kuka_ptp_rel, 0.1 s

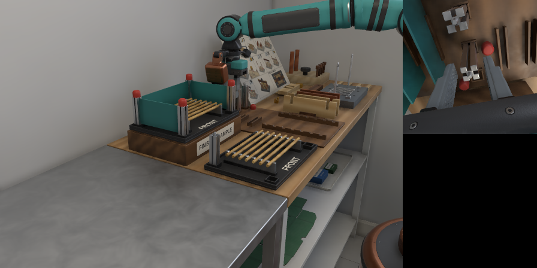R joints -26 14 84 0 81 -76, 732 324 91, 0 0 -100, -98 -21 0, 36. Base. Camera -117 1295 439, 67 -65 -36, -70 -71 -1

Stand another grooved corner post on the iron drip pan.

; hold
